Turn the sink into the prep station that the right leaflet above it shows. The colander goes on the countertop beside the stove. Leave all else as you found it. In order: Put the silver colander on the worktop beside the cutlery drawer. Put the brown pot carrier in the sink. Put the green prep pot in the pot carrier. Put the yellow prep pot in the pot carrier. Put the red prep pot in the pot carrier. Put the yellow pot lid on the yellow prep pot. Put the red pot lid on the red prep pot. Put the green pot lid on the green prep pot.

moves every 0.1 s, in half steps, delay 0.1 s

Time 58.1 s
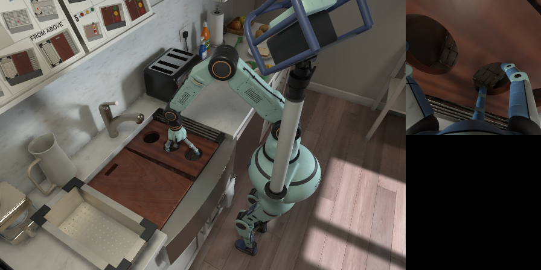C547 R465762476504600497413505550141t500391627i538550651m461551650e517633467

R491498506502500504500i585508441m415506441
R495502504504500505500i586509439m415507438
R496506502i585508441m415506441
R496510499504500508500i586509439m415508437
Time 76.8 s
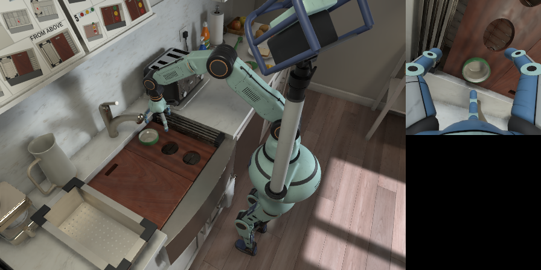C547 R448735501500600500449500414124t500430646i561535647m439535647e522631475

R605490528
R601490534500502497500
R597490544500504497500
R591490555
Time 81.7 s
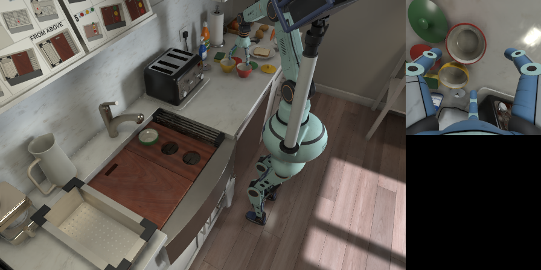C547 R558724633500600500443500418124t500430646i561535647m439535647e587621563

B501486501
B501490500
hold
hold
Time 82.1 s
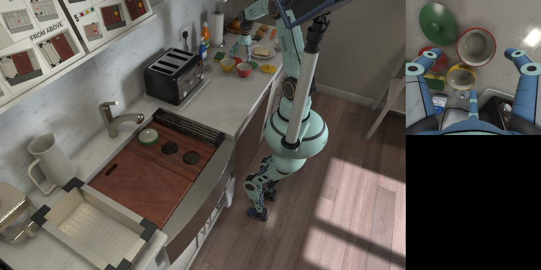C547 R560724638500600500443500418124t500430646i561535647m439535647e589621567

hold
hold
hold
hold
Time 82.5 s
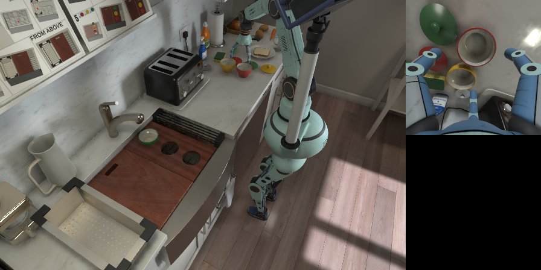C547 R560724638500600500443500418124t500430646i561535647m439535647e588621567

hold
hold
R483500510
R465500522
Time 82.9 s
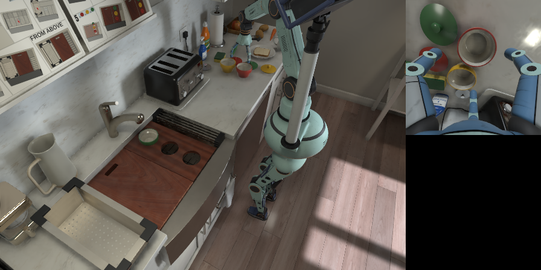C547 R560724638500600500443500418124t500430646i561535647m439535647e588622567

R445502532
R435502540
R435502540
R439500537
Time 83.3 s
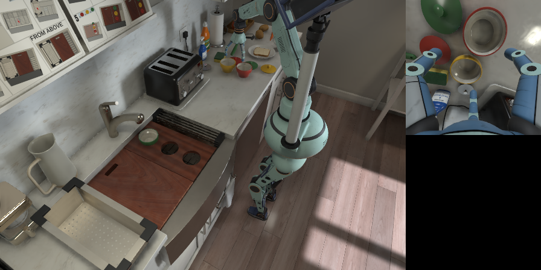C547 R548724645500600500443500418124t500430646i561535647m439535647e581630574

R452500530
R463500520
R481500509
R495500504
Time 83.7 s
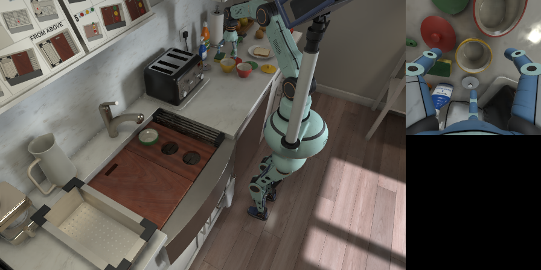C547 R538724651500600500443500418124t500430646i561535647m439535647e577636578

hold
hold
hold
R500518497t500502500i499500500
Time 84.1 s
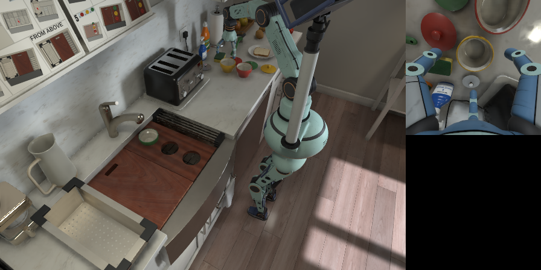C547 R538724651500600500443500418124t500430646i561535647m439535647e577636578

R499538494t500507501i491495501m509495501
R497554493t500503500i497499500m503498500
R497558493500498500500t500509501i489494501m511493501
R499556494t500499500i502501500m498501500
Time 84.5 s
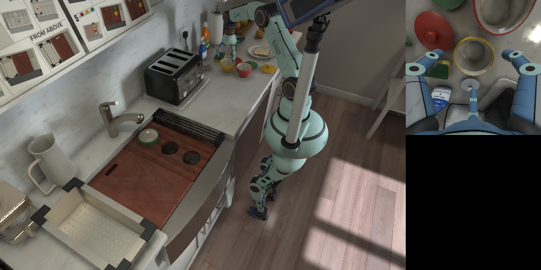C547 R538733650500600500443500418113t500434647i556532647m444532647e576638580

R501546498
R500538500i505503499m495503499
R500530500
R500518500
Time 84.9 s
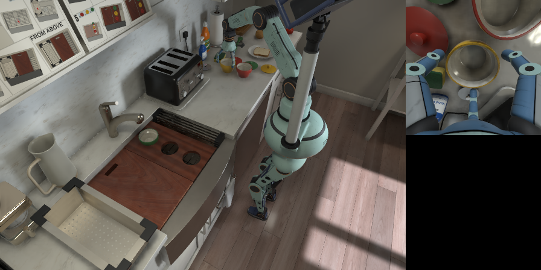C547 R538743650500600500444500417116t500434647i557533647m443533647e574642582

hold
R500500500
hold
Rt500508500i495497500m505497500
Rt500514500i490494500m511494500
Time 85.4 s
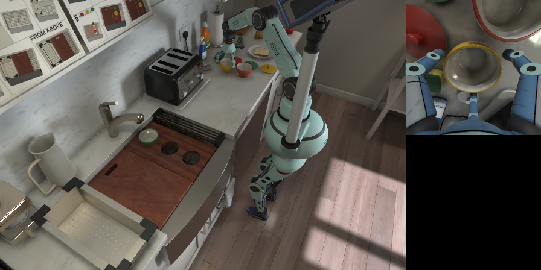C547 R538744650500600500444500417115t500435647i557533647m443533647e574642582

Rt500512500i489494500
Rt500499500i489494500m511494500
Rt500498500i493496500m507496500
Rt500511500i479488499m521488499
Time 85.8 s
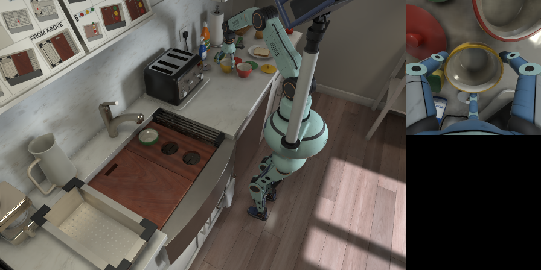C547 R538744650500600500444500417101t500440647i550528646m449528646e574642582

Rt500525498i467482494m534482494
Rt500528497i463480492m538480492
hold
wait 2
R500474500
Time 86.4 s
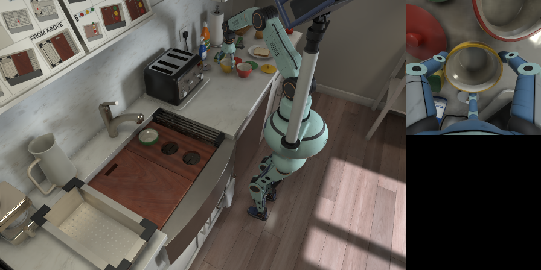C547 R538744650500600500444500417097t500443647i550527646m451527647e574642582

R500446500
R501416498
R504406488
R511424457
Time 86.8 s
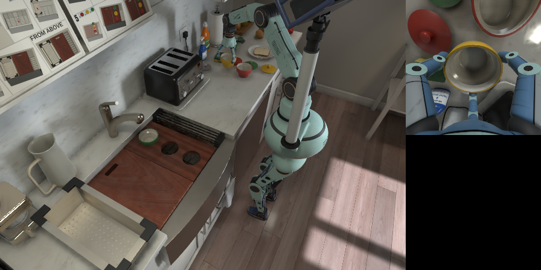C547 R538728649500600500444500417097t500443647i550527646m451527647e577635577

R519452422
R515478400
R505494390498498499500
R489506391
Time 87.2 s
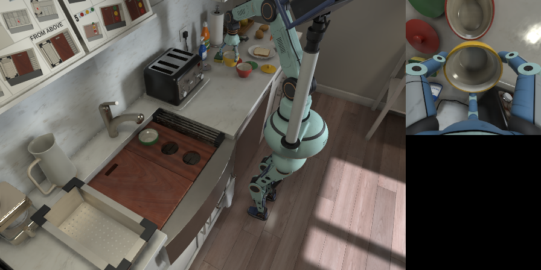C547 R541723629500600501444501417097t500443647i550527646m451527647e581621563

R475508394498498499500
R461510396m536480492
R453510400
R448510401497498500500
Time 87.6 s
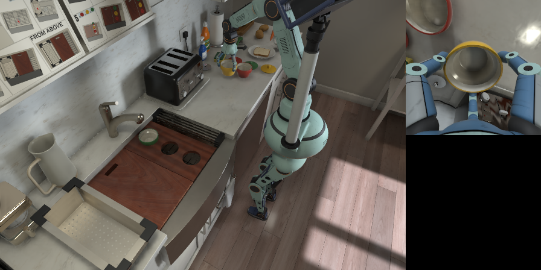C547 R533725606500600501445501417097t500443647i550527646m451527647e580616551

R445510404
R445512402499498502500
R446510403500498500500
R446510403
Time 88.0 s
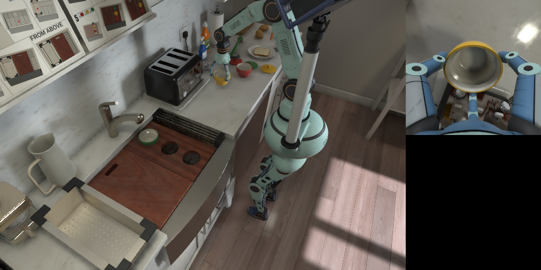C547 R521727585500600501446501416097t500443647i550527646m451527647e577614543

R445510404
R446512403499498502500
R448512404
R446512403
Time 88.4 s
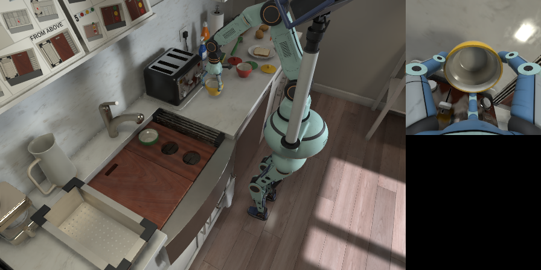C547 R509730564500600501447501415097t500443647i550527646m451527647e572615536

R445510404497498500500
R444510403
R444512403499498502500
R444512403
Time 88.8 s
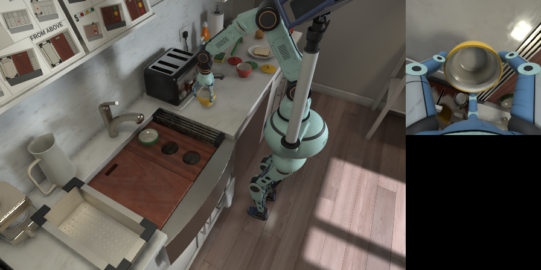C547 R497733543500600500448500415097t500443647i550527646m451527647e564618529

R445510404
R446510403500498500500
R444512403
R443512405497498500500
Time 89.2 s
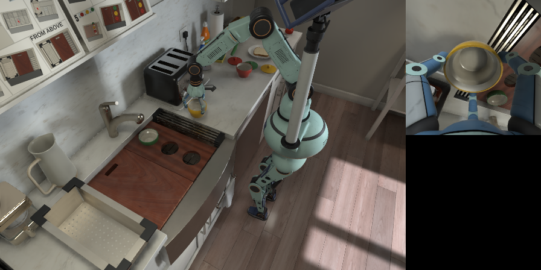C547 R485735522500600501449501414097t500443647i550527646m451527647e555623521

R440512408i463480492m535479492
R436512410499498502500
R432512412
R430512413
